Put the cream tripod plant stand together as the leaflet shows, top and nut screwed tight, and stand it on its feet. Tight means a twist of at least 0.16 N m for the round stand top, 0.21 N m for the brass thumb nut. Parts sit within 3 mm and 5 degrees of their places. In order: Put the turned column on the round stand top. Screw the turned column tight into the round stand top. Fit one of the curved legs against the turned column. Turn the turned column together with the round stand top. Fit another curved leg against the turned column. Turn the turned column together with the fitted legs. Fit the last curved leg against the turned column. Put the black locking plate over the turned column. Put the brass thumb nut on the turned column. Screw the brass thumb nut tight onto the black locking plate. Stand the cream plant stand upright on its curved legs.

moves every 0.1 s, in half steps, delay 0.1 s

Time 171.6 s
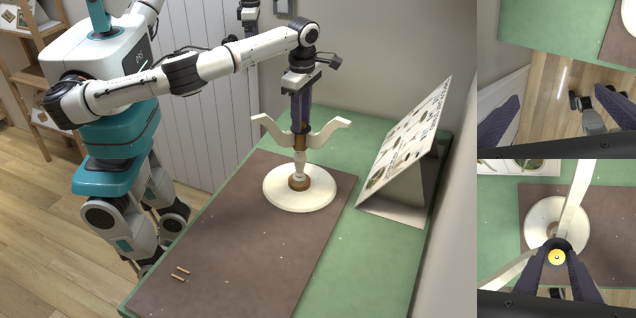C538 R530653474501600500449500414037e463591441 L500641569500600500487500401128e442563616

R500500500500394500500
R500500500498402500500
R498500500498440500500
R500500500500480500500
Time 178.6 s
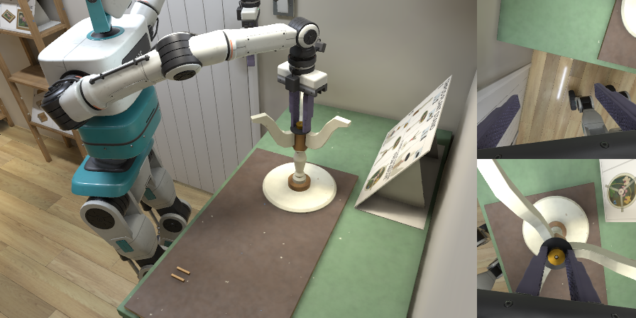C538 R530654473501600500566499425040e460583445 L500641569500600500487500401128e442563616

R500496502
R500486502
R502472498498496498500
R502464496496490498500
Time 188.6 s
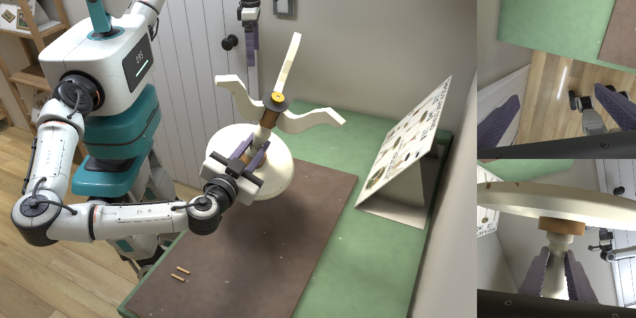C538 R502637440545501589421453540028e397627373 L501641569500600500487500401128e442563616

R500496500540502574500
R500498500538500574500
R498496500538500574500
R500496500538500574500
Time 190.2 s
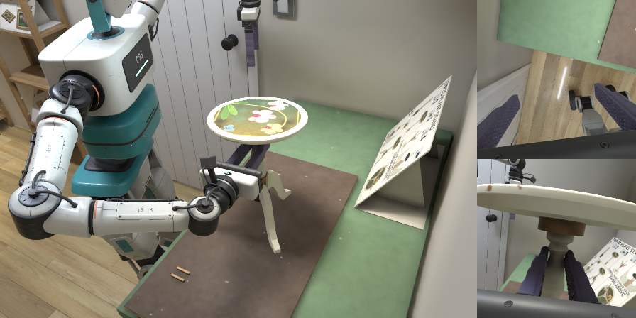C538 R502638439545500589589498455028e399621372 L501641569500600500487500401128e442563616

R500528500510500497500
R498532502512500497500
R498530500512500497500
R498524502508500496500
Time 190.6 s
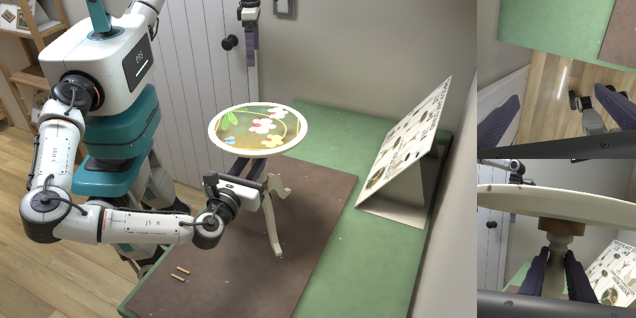C538 R502644439544491589589499455028e401626373 L501641569500600500487500401128e442563616

R500512502504500498500
R500502502
hold
hold
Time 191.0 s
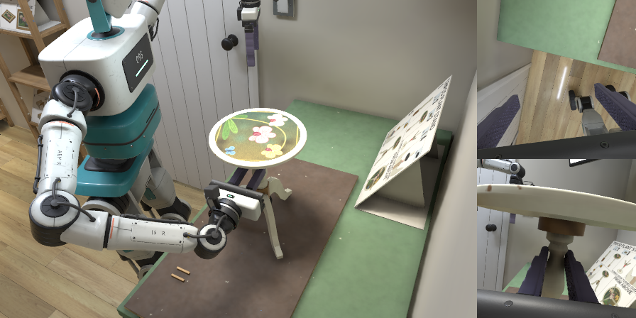C538 R502648439544487589590500455028e402629374 L501641569500600500487500401128e442563616

hold
hold
hold
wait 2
R498502502
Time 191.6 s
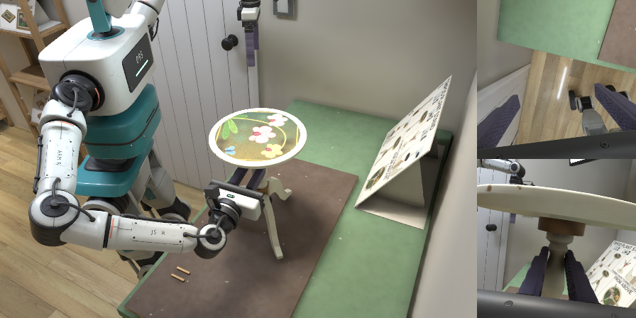C538 R502648439544487589590500455028e402629374 L501641569500600500487500401128e442563616

R498510502500500500500
R500516502
R500516502498500500500
R500510502498502500500
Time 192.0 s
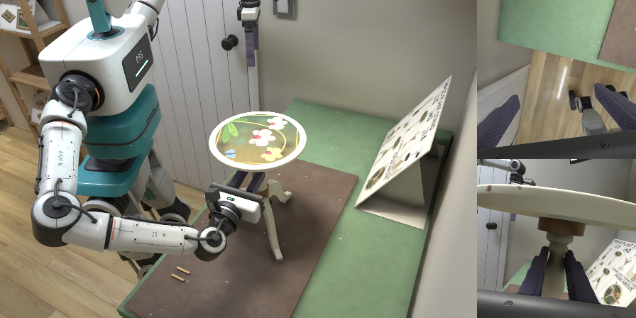C538 R502651440544488589590500455028e403630375 L501641569500600500487500401128e442563616

R498504502500504500500
R494500502502504500500
R494500502502506500500
R494500502500506500500
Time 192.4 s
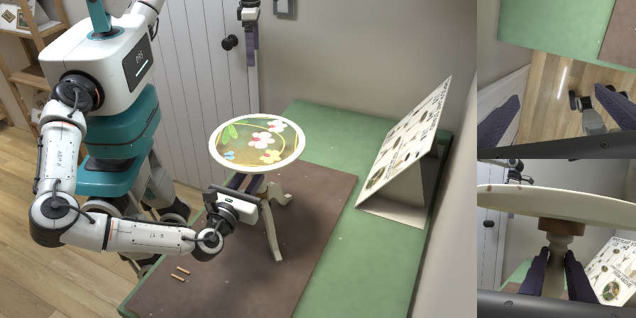C538 R501652440547488587588500453028e402630374 L501641569500600500487500401128e442563616

R494500502500504500500
hold
hold
R498500502500500500528
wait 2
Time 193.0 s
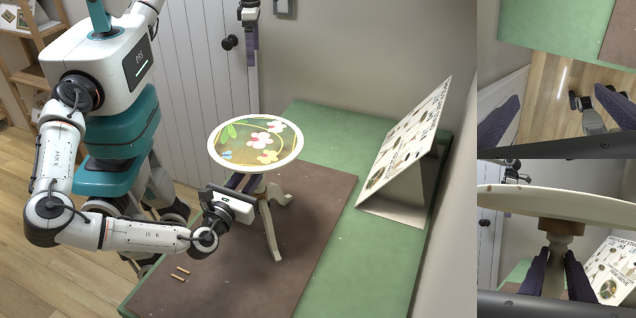C538 R500653440549488586587499450028e400629374 L501641569500600500487500401128e442563616

hold
hold
hold
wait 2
R500502496
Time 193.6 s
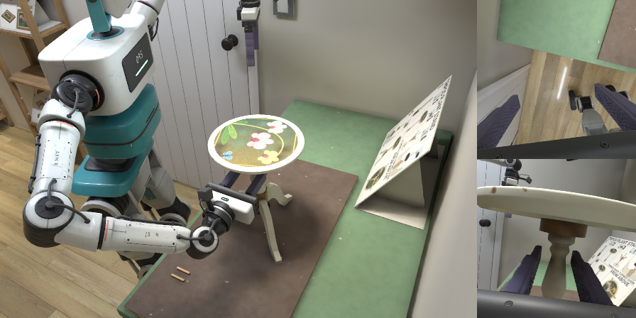C538 R500652440549488586587499450056e399629374 L500641569500600500487500401128e442563616

R496502492
R491502483
R480504465
R471508446
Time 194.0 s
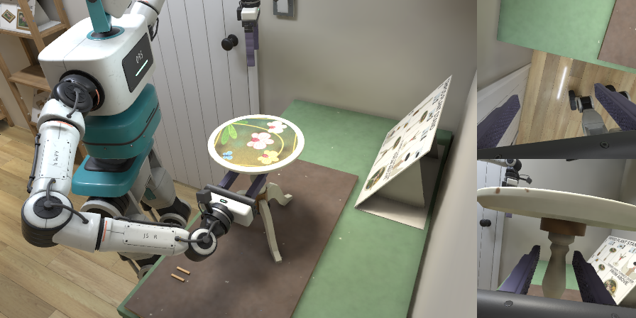C538 R499653438549488586587500450056e399628374 L500641569500600500487500401128e442563616

R460510428
R452510417
R451510415
R454512421
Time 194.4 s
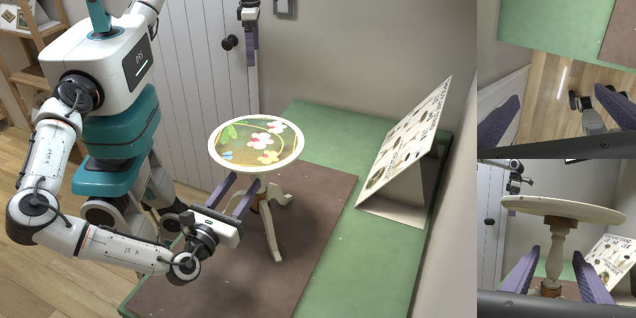C538 R491655423550488586587500450056e393625372 L500641569500600500487500401128e442563616

R465508440
R478504463
R489502483
hold
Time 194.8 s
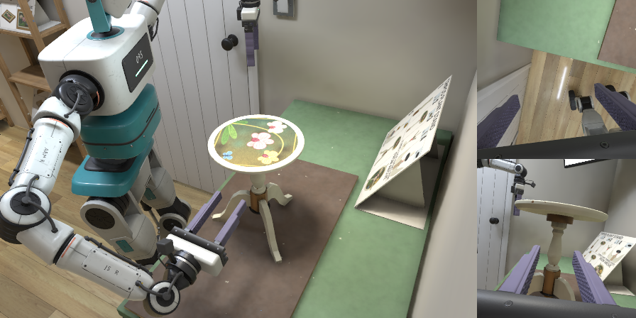C538 R483657409550488586587500450056e390623372 L500641569500600500487500401128e442563616

hold
R502500500
hold
hold
hold
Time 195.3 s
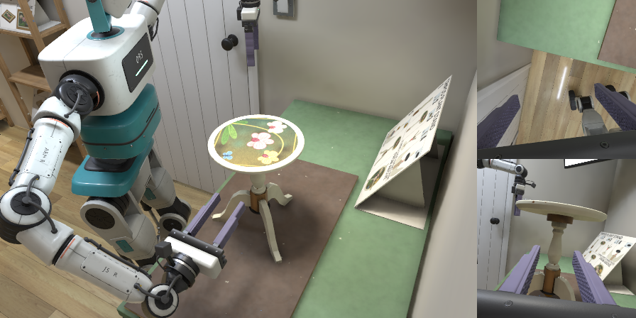C538 R482657409549488586587500450056e390623372 L500641569500600500487500401128e442563616

hold
hold
hold
hold
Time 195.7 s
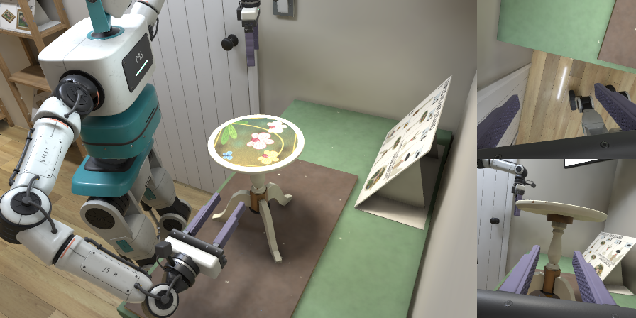C538 R482657409549488586587500450056e390623372 L500641569500600500487500401128e442563616

hold
hold
hold
hold
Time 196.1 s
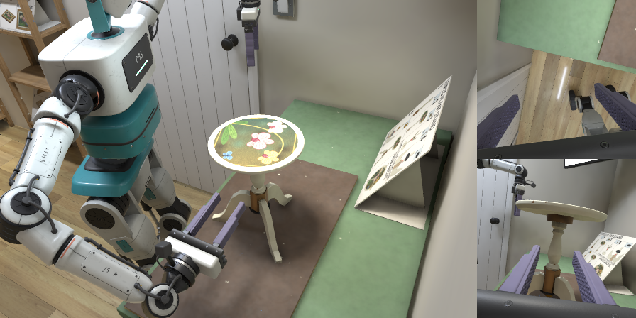C538 R482657409549488586587500450056e390623372 L500641569500600500487500401128e442563616

done
